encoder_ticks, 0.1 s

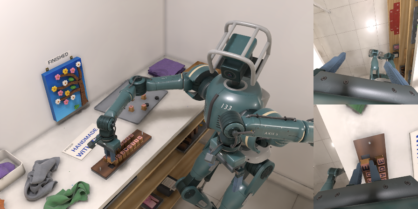R joints 88 28 -92 68 -90 87 15, 576 -177 879, 0 0 -100, 42 -91 0, 21. L joints -9 129 32 98 131 -100 26, 369 348 1164, 0 0 -100, 0 -100 0, 110. Torso joints 335. Base. Camera 866 832 1927, -38 -71 -59, -88 48 -1
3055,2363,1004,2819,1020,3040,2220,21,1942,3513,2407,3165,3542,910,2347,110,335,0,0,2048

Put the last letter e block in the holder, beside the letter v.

3040,2359,999,2808,1012,3024,2214,13,1942,3513,2407,3165,3542,910,2347,110,335,0,0,2048
